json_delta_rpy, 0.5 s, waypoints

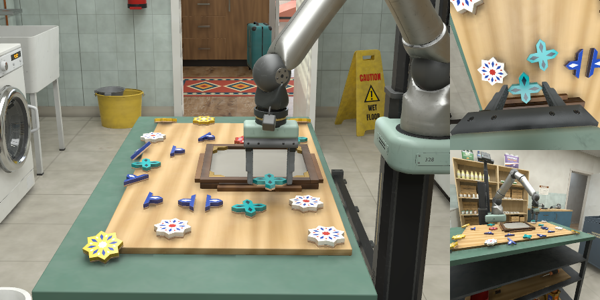R 354 -420 66, 0 0 -100, 0 -100 0, 71. Camera 1588 -478 529, -95 -3 -31, -3 100 -1

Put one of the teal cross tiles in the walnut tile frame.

{"arm": {"position": {"x": -112.0, "y": 13.4, "z": 0.4}, "rotation": {"roll": 0.1, "pitch": 0.2, "yaw": 0.0}, "grip": 0.56}}
